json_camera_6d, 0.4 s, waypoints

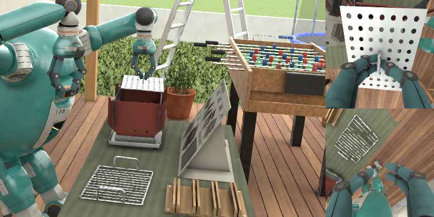R -277 -64 1447, -7 95 29, -75 15 -65, 24, tips 0 -21 145, 12 20 146, -12 20 146. L -77 -133 1991, -3 95 30, -100 -3 -2, 0, tips 0 7 145, 12 -10 146, -12 -9 146. Base. Camera 708, 7 -96 -29
{"right": {"position": [-0.277, -0.064, 1.447], "rotation": [0.662, 0.260, -0.703, -0.747, 0.146, -0.649], "gripper": 0.024, "thumb": [0.000, -0.021, 0.145], "index": [0.012, 0.020, 0.146], "middle": [-0.012, 0.020, 0.146]}, "left": {"position": [-0.077, -0.133, 1.991], "rotation": [0.010, 0.300, -0.954, -0.999, -0.030, -0.020], "gripper": 0.000, "thumb": [0.000, 0.007, 0.145], "index": [0.012, -0.010, 0.146], "middle": [-0.012, -0.009, 0.146]}, "base": [0.000, 0.000, 0.000]}

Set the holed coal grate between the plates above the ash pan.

{"right": {"position": [-0.277, -0.064, 1.447], "rotation": [0.662, 0.260, -0.703, -0.747, 0.147, -0.649], "gripper": 0.025, "thumb": [0.000, -0.021, 0.146], "index": [0.012, 0.020, 0.146], "middle": [-0.012, 0.020, 0.146]}, "left": {"position": [-0.091, -0.106, 1.989], "rotation": [-0.037, 0.294, -0.955, -0.999, -0.048, 0.024], "gripper": 0.000, "thumb": [0.000, -0.017, 0.131], "index": [0.012, 0.010, 0.137], "middle": [-0.012, 0.010, 0.137]}, "base": [0.000, 0.000, 0.000]}
